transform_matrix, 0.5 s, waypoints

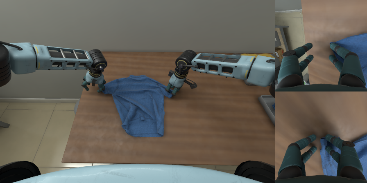R 503 -201 18, 0 0 -100, -76 65 0, 22, tips 19 -20 131, 19 18 131, -19 20 131, -19 -20 131. L 516 244 29, 4 35 -94, 2 -94 -35, 43, tips 19 30 131, 19 -30 131, -19 -29 131, -19 30 131. Base. Head 0 57. Camera 124 0 599, 54 0 -84, 0 -100 0
right matrix: -0.655 -0.756 -0.005 0.503 -0.756 0.655 0.000 -0.201 0.003 0.004 -1.000 0.018; gripper: 0.022; thumb: 0.019 -0.020 0.131; index: 0.019 0.018 0.131; middle: -0.019 0.020 0.131; ring: -0.019 -0.020 0.131
left matrix: 0.999 0.015 0.040 0.516 0.001 -0.937 0.349 0.244 0.043 -0.349 -0.936 0.029; gripper: 0.043; thumb: 0.019 0.030 0.131; index: 0.019 -0.030 0.131; middle: -0.019 -0.029 0.131; ring: -0.019 0.030 0.131
base: 0.000 0.000 0.000
head: -0.001 1.001

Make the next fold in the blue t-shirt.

right matrix: -0.655 -0.756 -0.005 0.504 -0.756 0.655 0.001 -0.200 0.003 0.005 -1.000 0.038; gripper: 0.028; thumb: 0.019 -0.022 0.131; index: 0.019 0.022 0.131; middle: -0.019 0.022 0.131; ring: -0.019 -0.021 0.131
left matrix: 0.999 0.027 0.044 0.510 0.011 -0.942 0.336 0.257 0.051 -0.335 -0.941 0.038; thumb: 0.019 0.029 0.131
head: -0.002 1.002
